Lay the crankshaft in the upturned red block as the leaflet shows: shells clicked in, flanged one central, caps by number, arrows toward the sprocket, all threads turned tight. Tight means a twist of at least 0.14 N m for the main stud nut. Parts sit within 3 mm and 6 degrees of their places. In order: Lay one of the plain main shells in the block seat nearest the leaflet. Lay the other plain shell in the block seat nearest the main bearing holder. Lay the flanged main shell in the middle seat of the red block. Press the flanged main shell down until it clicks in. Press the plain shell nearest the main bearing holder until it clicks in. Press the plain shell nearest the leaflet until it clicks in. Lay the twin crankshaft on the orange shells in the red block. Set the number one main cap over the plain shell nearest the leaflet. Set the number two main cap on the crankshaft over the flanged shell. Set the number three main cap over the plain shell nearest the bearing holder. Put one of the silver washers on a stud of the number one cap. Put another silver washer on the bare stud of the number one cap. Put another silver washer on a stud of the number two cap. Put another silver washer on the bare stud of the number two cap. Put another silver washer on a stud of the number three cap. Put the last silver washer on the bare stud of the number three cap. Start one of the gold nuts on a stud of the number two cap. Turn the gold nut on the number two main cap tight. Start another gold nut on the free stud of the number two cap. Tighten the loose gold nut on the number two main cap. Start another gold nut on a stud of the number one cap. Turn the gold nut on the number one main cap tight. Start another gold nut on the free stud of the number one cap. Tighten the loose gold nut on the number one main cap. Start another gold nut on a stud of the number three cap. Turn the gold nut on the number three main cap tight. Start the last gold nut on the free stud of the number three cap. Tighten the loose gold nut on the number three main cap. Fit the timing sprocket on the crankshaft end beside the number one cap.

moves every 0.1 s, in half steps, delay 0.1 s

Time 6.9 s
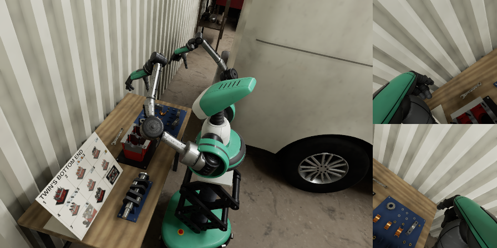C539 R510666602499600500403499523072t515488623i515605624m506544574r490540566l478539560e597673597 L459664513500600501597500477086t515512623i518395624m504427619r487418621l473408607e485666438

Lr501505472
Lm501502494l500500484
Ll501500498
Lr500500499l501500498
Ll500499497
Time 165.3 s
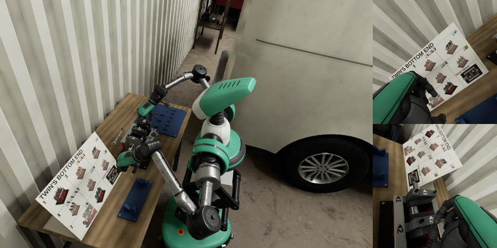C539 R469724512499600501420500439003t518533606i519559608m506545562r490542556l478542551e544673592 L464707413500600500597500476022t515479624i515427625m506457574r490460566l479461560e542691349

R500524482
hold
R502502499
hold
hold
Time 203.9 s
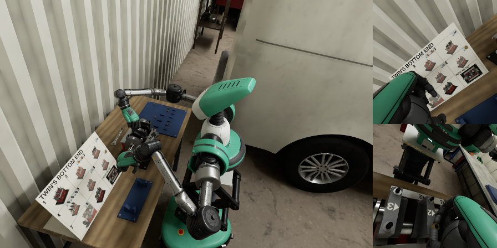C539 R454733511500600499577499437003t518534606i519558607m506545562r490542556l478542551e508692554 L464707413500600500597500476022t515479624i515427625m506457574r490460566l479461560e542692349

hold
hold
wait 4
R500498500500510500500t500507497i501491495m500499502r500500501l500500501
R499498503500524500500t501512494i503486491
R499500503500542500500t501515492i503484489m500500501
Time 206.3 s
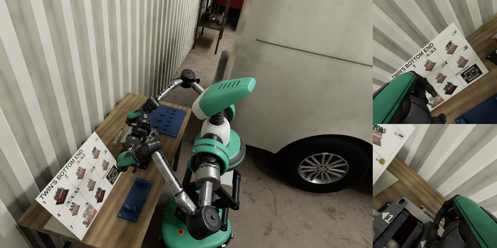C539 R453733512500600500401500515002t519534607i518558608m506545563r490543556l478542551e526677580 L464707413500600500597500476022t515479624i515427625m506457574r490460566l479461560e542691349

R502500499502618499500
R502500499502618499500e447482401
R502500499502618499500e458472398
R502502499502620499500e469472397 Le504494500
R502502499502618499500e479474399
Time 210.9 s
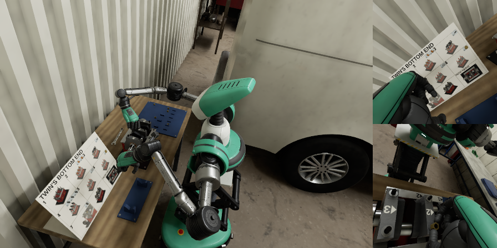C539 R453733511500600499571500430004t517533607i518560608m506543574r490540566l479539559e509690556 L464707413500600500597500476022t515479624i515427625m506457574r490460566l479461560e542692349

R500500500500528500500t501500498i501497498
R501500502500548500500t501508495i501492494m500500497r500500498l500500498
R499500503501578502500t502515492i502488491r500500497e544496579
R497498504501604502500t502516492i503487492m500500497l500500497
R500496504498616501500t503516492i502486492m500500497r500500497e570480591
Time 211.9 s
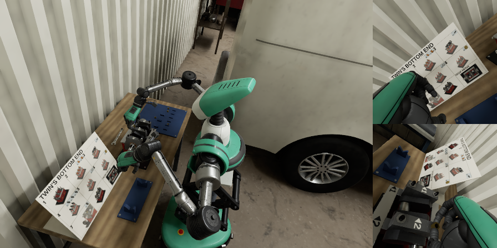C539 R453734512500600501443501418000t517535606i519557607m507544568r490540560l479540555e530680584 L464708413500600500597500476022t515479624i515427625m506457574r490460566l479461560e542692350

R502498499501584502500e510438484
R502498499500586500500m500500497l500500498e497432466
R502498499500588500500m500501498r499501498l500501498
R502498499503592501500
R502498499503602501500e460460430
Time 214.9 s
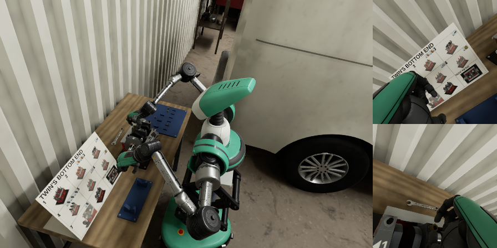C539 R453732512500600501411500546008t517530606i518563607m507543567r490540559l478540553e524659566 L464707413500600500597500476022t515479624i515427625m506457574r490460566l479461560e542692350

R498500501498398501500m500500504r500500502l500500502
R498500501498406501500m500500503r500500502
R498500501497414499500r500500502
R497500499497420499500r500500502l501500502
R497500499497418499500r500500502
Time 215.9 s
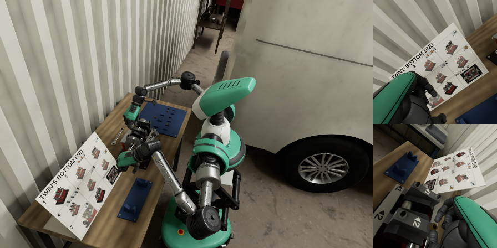C539 R452732512499600501463501407007t517531606i518564608m507543574r490540566l479540559e526684582 L464707413499600500597500476022t515479624i515427625m506457574r490460566l479461560e542692349

R501506497499384498500e430518407
R503508496499382498500
R503506496502386499500
R503504496502426499500
R504500498501472497500e488492466
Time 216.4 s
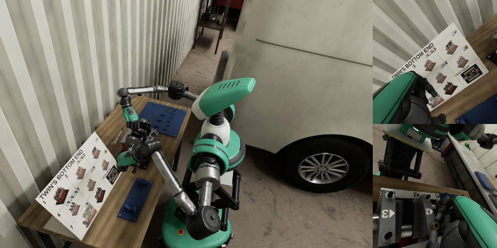C539 R453734511499600498571500430007t517531606i518564608m507543574r490540566l478540559e509690557 L464707413500600500597500476022t515479624i515427625m506457574r490460566l479461560e542692349

hold
hold
R500500500
hold
R500500500503502501500t500505500i501495500
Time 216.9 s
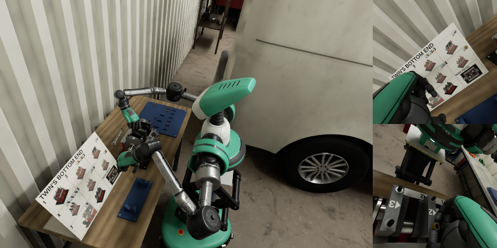C539 R453734511500600498579499439007t517531606i518564608m507543574r490540566l478540559e508689553 L464707413500600500597500476022t515479624i515427625m506457574r490460566l479461560e542692349

R500498500503504501500
R500498500503506501500i501494500
R500498500500510500500t500497500i500495500
R500498500500524500500t501503497i501495497r500500499
R500500500500550500500t501510494i502490493m500500497r500500497l500500498
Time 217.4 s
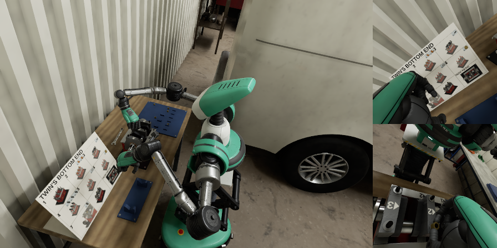C539 R453734511500600500577500436002t517534607i518559609m507543574r490540566l478540559e508688554 L464707413500600500597500476022t515479624i515427625m506457574r490460566l479461560e542692349

R499500503500578500500t502517491i503486490l501500497
R498498505500602500500t502515492m500500497r500500497e554492596
R499498503499614503500t502516492i503485491m500500497r500500497l501501498
R501498502499618503500m500500497r500500497l500500498e572474588
R501498502498612501500m500500497r500500497l500500498
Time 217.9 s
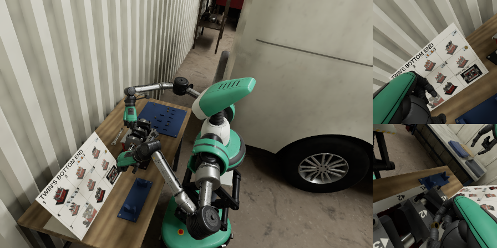C539 R452734511500600502510502401000t518535605i519557607m507543570r490540562l479540556e519687574 L464707413500600500597500476022t515479624i515427625m506457574r490460566l479461560e542692349

R501498502496600502500m500500497r500500497l500500498e555446542
R501498502497590504500
R501498502499586503500m500500497r500501498l500501498
R500498500500582500500e516434486
R502498499500582500500
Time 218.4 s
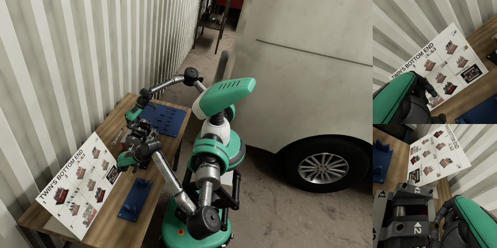C539 R453734512500600501432501427000t517535606i519557607m507543566r490540559l479540553e532674584 L464707413500600500597500476022t515479624i515427625m506457574r490460566l479461560e542692349

R502498499500586500500m500501498r500501499l500501499e492462473
R502498499503590501500
R502498499503596501500
R500498500503608501500m500501500r499501499l500500499
R500498500503616501500e447474410
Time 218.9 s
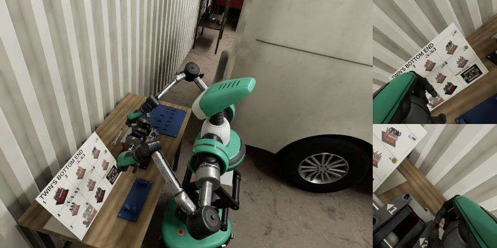C539 R453734512500600500400500509000t516535606i519557607m507544563r490541557l478542552e529663576 L464707413500600500597500476022t515479624i515427625m506457574r490460566l479461560e542692349

R500498500503618501500
R499498498502618499500e447498401
R499498498502618499500
R499498498502620499500
R499498498501620497500e461538421
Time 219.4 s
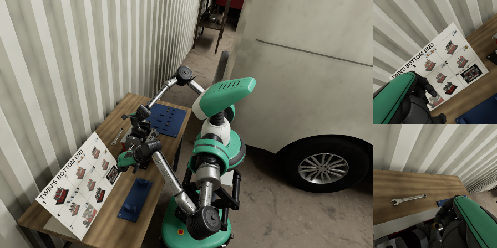C539 R454734512499600499462501592001t516535606i519557607m507545563r490542556l478542551e516661552 L464707413499600500597500476022t515479624i515427625m506457574r490460566l479461560e542692349

R499498498501600497500
R500498500501554497500
hold
hold
R500498500
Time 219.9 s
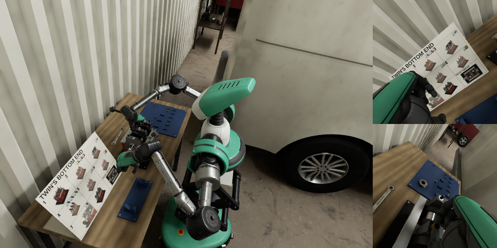C539 R454734511500600500529500596001t516535606i519557608m507545563r490542556l478542551e509668540 L464707413500600500597500476022t515479624i515427625m506457574r490460566l479461560e542692349

Rt503510495i502491495r500501500
R500498500499498498500t500502499i500498499r500501500
R498498501499494498500t500499500i500501500r500499500
R498498501499490498500t500498500r500499500
R501498502502476499500t500498500i500501500
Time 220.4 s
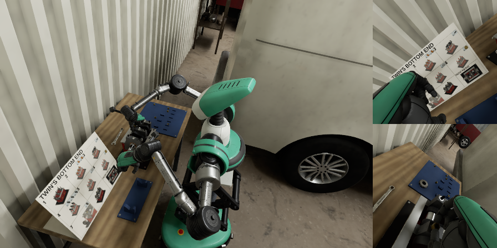C539 R454734511500600500526500596003t515534606i518559608m507545563r490542556l478542551e509668540 L464707413500600500597500476022t515479624i515427625m506457574r490460566l479461560e542692349

R501496502500448500500t500497499i500502499
R499494503499420498500t500496500i499503499e525466544
R499492503500398500500t500497500
R501492502500388500500i500502500m500500501l500500501e543468577
R501496502500384500500t501501500i500502500m500499504r500500503l500499503e547482586
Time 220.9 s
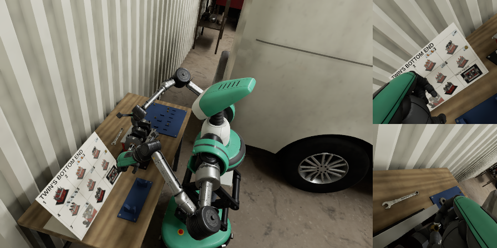C539 R453733512500600500470500595009t515530606i518561607m507545563r490542556l478542551e514661550 L464707413500600500597500476022t515479624i515427625m506457574r490460566l479461560e542692349

R498498501500384500500t502502500m500498507r500499504
R498500501499384498500t502501500m500499507r500497504l501498505e553512594
R498498501497386499500m500500506r500499506l501500503
R498498501498392501500m500500504l500500503e547532575
R498500501498400501500l500500502
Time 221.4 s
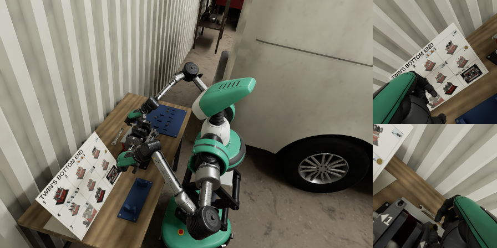C539 R453732512500600501400500507008t517530606i518563607m507544572r490540563l478540556e528662574 L464707413500600500597500476022t515479624i515427625m506457574r490460566l479461560e542692349

R497500499497408499500r500500502
R496500500497414499500m499500501l501500501
R497500499497416499500r500500501l501500501
R497502499497416499500
R498502501497416499500
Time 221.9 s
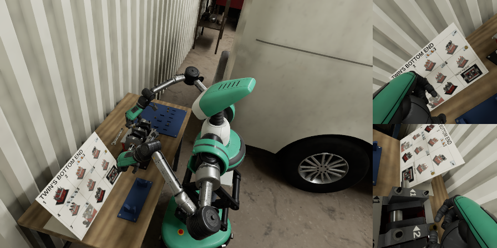C539 R453732512499600502429501429008t517530606i518564607m506543574r490540566l479540558e532674584 L464707413500600500597500476022t515479624i515427625m506457574r490460566l479461560e542692349

R499502498499408498500l500499501
R501500497499396498500e444544456
R500502496498386496500
R500504496499382498500e424524410
R503506496501382497500
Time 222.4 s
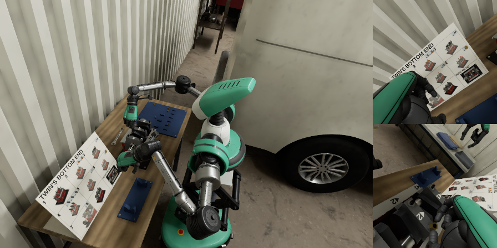C539 R452732512499600500517500401008t517530606i518564607m506543574r490540566l478539559e520687576 L464707413499600500597500476022t515479624i515427625m506457574r490460566l479461560e542692350

R504506498501382497500
R505504496501404497500e457500399
R503502496501450497500
hold
hold
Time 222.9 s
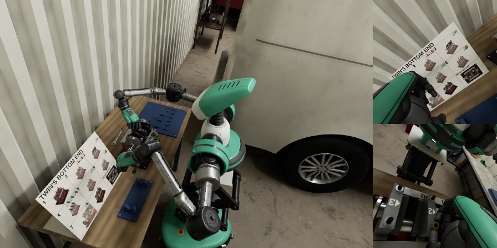C539 R453734511500600498581499442008t517530606i518564607m506543574r490540566l478539559e507689553 L464708412500600500597500476022t515479624i515427625m506457574r490460566l479461560e542692349

hold
hold
R502498499502502499500t500502500i500498500
R504498498502506499500t500505500i500496500
R503498501502510499500i500496500
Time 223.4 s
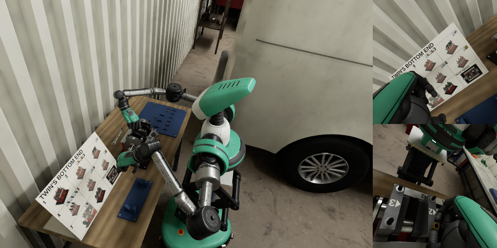C539 R453734511500600500580500441007t517531606i518563607m506543574r490540566l478539559e507689552 L464707413500600500597500476022t515479624i515427625m506457574r490460566l479461560e542692350

R501500502500516500500t500501500i500495500
R500500500501542502500t500498500i500495500
R500500500501572502500i501495500e534498577
R499498503499596503500t501502499i501498499
R498498505498612501500t502510496i502493496m500501498r500500498l501500498e563488601
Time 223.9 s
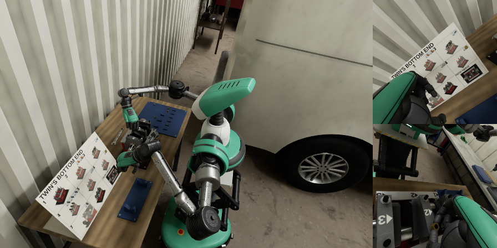C539 R453734511500600501549501413004t517531606i519557608m506543574r490540566l478539559e511689562 L464708412500600500597500476022t515479624i515427625m506457574r490460566l479461560e542692349

R498498505498618501500t502516492i502488492m501500497r500500497
R500498504499616503500t502516491i502486490l501501497
R501496502497606504500t502516491i501484490m500500497r500500497e560452551
R503496501497594504500i500485491m500500497r500500497l501500498
R503496501499588503500m500500497l500500498e536432510
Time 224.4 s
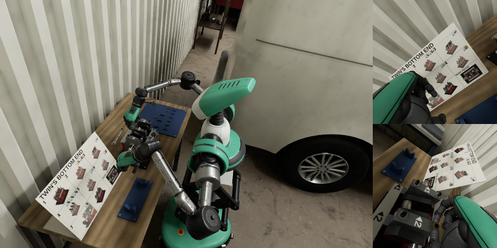C539 R453734512500600502458502409000t516535605i521557607m507543571r490540563l479540556e528682583 L464707413500600500597500476022t515479624i515427625m506457574r490460566l479461560e542692349

R503496501499584503500t504515492i501485491m500500497r500500497l500500498
R503496501499582503500
R503496501500584500500m500500497r500501497l500501498e497470484
R502498499502590499500e475504481
R502498499501598502500m500500497r500501498l500501498
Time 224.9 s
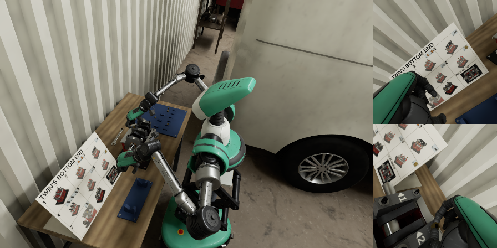C539 R453734512500600500406501467000t517535606i519557608m506544566r490540559l479540553e533668582 L464708413500600500597500476022t515479624i515427625m506457574r490460566l479461560e542692349

R502496499502608504500
R502496499503614501500
R502496499503618501500m500501499r500501499l500501499e442484410
R501496497503618501500e445484398
R501496497504618500500e450492395
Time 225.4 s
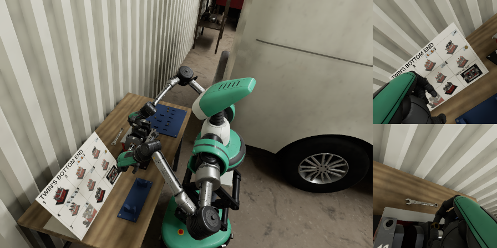C539 R454734512500600499429501571000t517535606i519557608m506544563r490541557l478541551e520666567 L464708413500600500597500476022t515479624i515427625m506457574r490460566l479461560e542692349

R501496497502618499500m500501500r499502499
R501496497502620499500
R502496499502610499500e471518421
R500496500502568499500
R500496500503526501500
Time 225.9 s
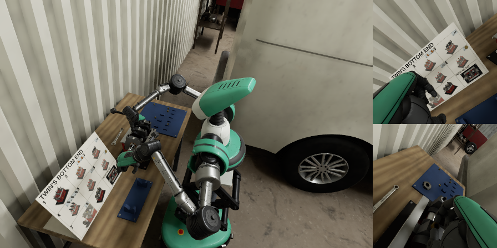C539 R454734511500600500524500597001t517535606i519557608m506545563r490543556l478542551e509669543 L464708413500600500597500476022t515479624i515427625m506457574r490460566l479461560e542692349

hold
R500496500500500500500t503514492i502486491
Rt502509495i501491494m500500499
Rt502506497i500493496
R499494503t501503498i500496498
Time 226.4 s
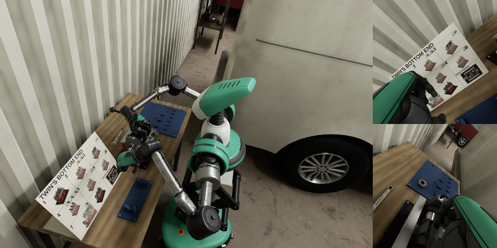C539 R454734511500600500530499596001t518535606i518557608m506545562r490543556l478542551e509670541 L464707413500600500597500476022t515479624i515427625m506457574r490460566l479461560e542692349

R499494503497496499500t500501500i501499500m500500501
R499494503497492499500t499500500i501500500m500500501
R499494503498490501500t500499499i501501499
R499496503500470500500t500498500i500502499
R499496503500438500500t500497500i500502499e516474530
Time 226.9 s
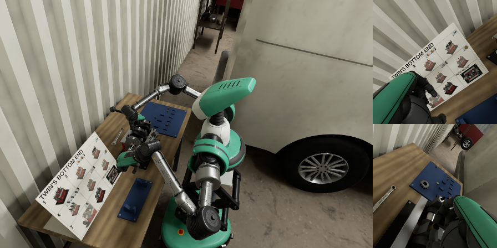C539 R454733511500600499522501598004t517533607i519559608m506545563r490543556l478542551e509669542 L464707413500600500597500476022t515479624i515427625m506457574r490460566l479461560e542692349

R499494503500412500500t500497500i500503500
R502492504500394500500t500498499i500503500e538464566
R501492502500386500500t500500499i499503500m500499505r500499502l500499501e547470580
R498496501499384498500t500501500m500498507r500498506l501498505e549488590
R498498501499384498500m500498508r500498504l500498504
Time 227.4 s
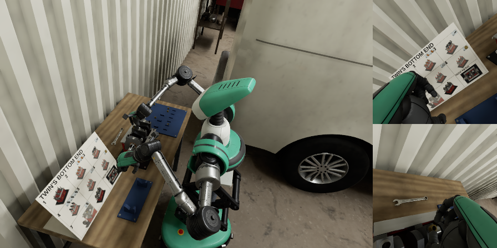C539 R453732512501600500436500577009t517530606i519563608m506544565r490542557l478541551e517661557 L464707413500600500597500476022t515479624i515427625m506457574r490460566l479461560e542692350

R498500501498382501500m500500506r500498507l501498506e555518593
R500502500498386501500m500500504
R497500499498396501500r500500505l501500504
R497500499497404499500r500500502e531540552
R498500501497410499500m500500501l500500501
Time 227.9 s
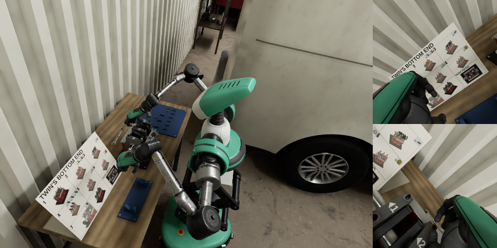C539 R453732512500600502400501491008t517531606i518564608m506543573r490540565l479539558e530667579 L464707413500600500597500476022t515479624i515427625m506457574r490460566l479461560e542692349

R497498499497414499500
R497500499497416499500
R497502499497414499500
R497502499499410498500
R499500498499402498500
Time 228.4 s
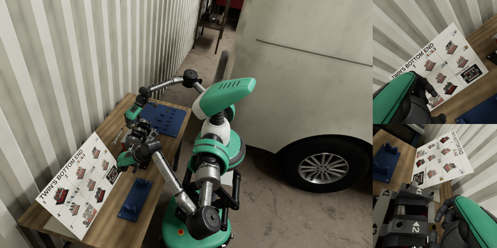C539 R453732512499600502446501416008t517531606i518564608m506543574r490540566l478539559e531679585 L464707413499600500597500476022t515479624i515427625m506457574r490460566l479461560e542692349

R501500497499392498500e442536448
R501504497499384498500
R500506496499382498500
R503508496501382497500e430508389
R503506496501382497500e444496381
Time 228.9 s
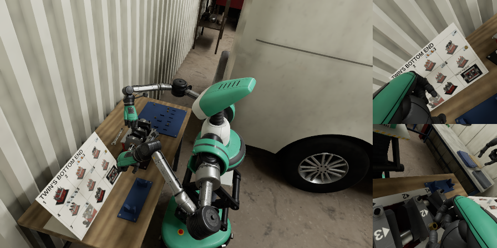C539 R453732512498600500536501407008t517531606i518564608m506543574r490540566l478539559e515689569 L464707413500600500597500476022t515479624i515427625m506457574r490460566l479461560e542692349

R504502498502418499500
R504500498504466498500
R503500501504492498500
R501500502
hold
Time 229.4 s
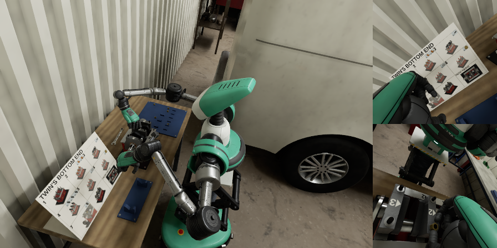C539 R453733511499600499582500443008t517531606i518564608m506543574r490540566l478539559e507689552 L464707413500600500597500476022t515479624i515427625m506457574r490460566l479461560e542692349

Rt500501500i500499500
R500500500500502500500t500505500i500495500
R501502502500504500500
R501502502499508498500i500495500
R500502500499512498500t500497500i501495500
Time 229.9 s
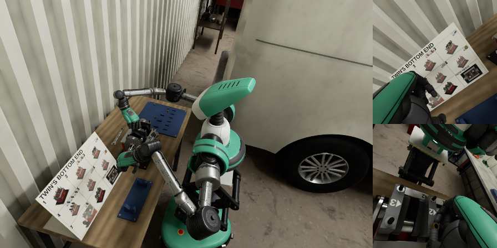C539 R453734511500600500581500441002t517534607i518560608m506543574r490540566l478539559e507689552 L464707413500600500597500476022t515479624i515427625m506457574r490460566l479461560e542692349

R500502500500536500500t501502498i501496498m500500499
R500500500501568502500t501509495i502490494m500500497r500500497l501501498
R497500504499594503500t502516491i503486490e545498596
R498498505498610501500m500500497r500500497l501501497
R500496504498618501500t502516492i503485491m500500497r500500497e571484599
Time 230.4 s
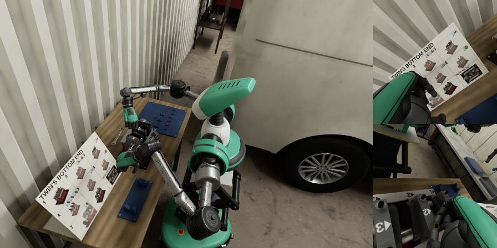C539 R453734511500600501536501407000t517535605i518557607m506543571r490540563l479540558e513690566 L464707413500600500597500476022t515479624i515427625m506457574r490460566l479461560e542692349

R500496504499618503500m500500497l500500498
R501496502497608504500m500500497r500500497l500500498e564460561
R501496502497596504500m500500497l500500498e554446539
R501496502496590502500m500500497r500501497l500501498
R501496502498586501500e524436500
